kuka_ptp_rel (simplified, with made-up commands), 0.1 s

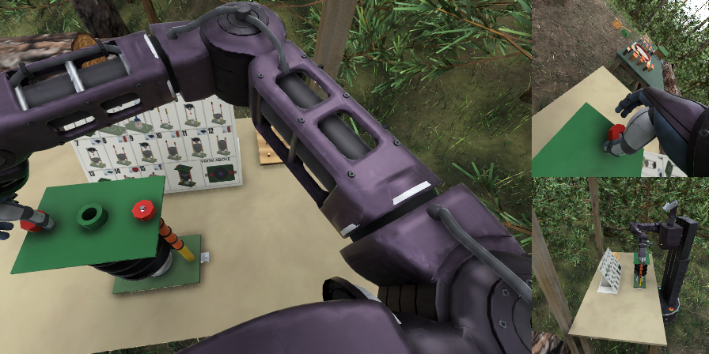R joints 98 -5 -90 94 80 -55 30, 372 253 292, 0 0 -100, 26 97 0, 47, tips 11 6 104, 20 66 105, 5 66 105, -8 34 55, -18 33 50. Torso joints 662. Base. Camera 116 -29 630, 51 -20 -84, -37 -93 0

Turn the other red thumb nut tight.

PTP_REL {A1 -0.21, A2 -0.79, A3 0.13, A4 -1.77, A5 0.49, A6 0.03, A7 -1.19}
GRIP(39.0)
SET_thumb({thumb_x 0.2, thumb_y 1.1, thumb_z 0.0})
